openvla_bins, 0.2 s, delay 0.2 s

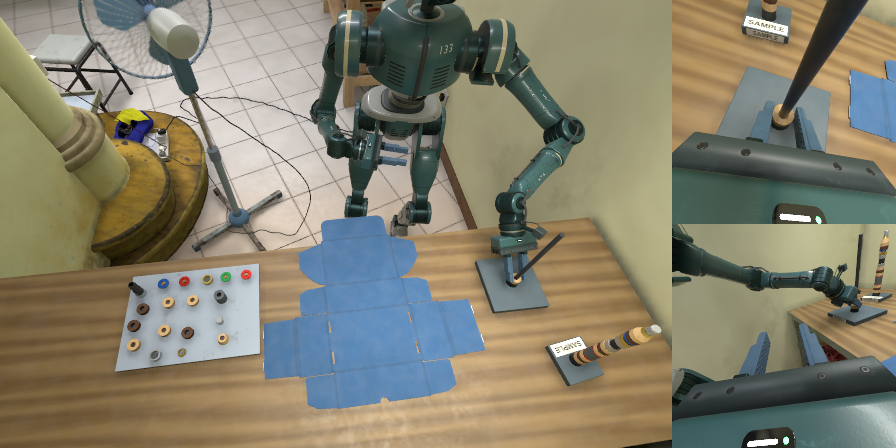R 208 -208 1096, 98 17 -10, -20 82 -54, 42. L 507 147 1002, 14 98 13, -98 16 -13, 29. Base. Camera 967, 1 -54 -84

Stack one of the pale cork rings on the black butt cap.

128 128 128 128 128 128 97 128 128 128 128 128 128 102 128 128 128
